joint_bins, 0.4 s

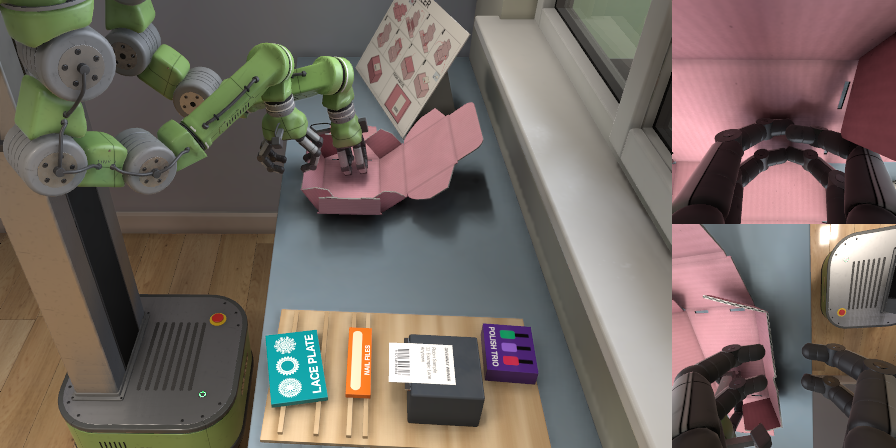R joints -41 -27 79 63 126 136 -7, 392 57 823, 14 5 -99, -99 8 -13, 35, tips 19 -26 131, 18 26 131, -18 26 131, -18 -26 131. L joints -6 -13 52 69 38 -116 -48, 532 152 749, 23 -1 -97, 5 100 0, 0, tips 18 9 121, 18 2 134, -18 -2 135, -18 8 138. Torso joints 617. Base. Camera 501 -1107 1623, -1 77 -64, 100 1 0

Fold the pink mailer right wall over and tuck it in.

126 132 127 124 127 128 125 71 128 128 128 128 128 128 128 128 128 128 128 128 128 128 128 128 128 128 128 0 128 128 128 128 128 128 128 128 128 128 128 128 128 128 128 128
